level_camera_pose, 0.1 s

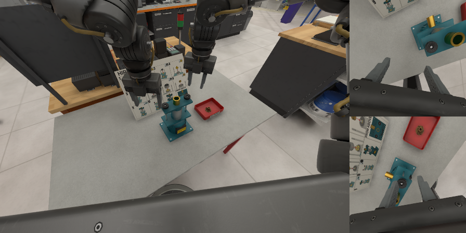R 93 320 426, 0 100 0, 93 0 -36, 44. L -101 325 312, 0 100 0, 99 0 -11, 80. Base. Head -6 53. Camera 606, 0 79 61, 100 0 0
R523580356500600500593500464044 L475581328500600500599500489080 B500500500 E500500

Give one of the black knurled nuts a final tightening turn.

R516586353499600500593501464044 L470581325500600500592500539080
